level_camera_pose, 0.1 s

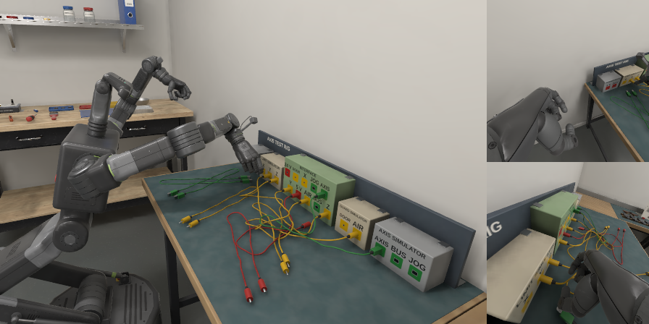R 67 470 1139, 33 93 15, 41 0 -91, 14, tips 17 26 106, 17 67 108, 6 44 74, -10 40 65, -21 39 57. L -295 259 1506, 22 88 -43, -89 0 -46, 13, tips 17 -27 106, 17 -67 108, 6 -44 74, -10 -40 66, -21 -39 59. Base. Camera 531, 1 35 94, 100 -2 0
R517617535533593515541500409014t500500500i500500500m500500500r500500500l500500500 L426565627522588457411500454013t500500500i500500500m500500500r500500500l500500500 B500500500

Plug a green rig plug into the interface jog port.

R516617535533593515541500409014l500500501 Lt500500499
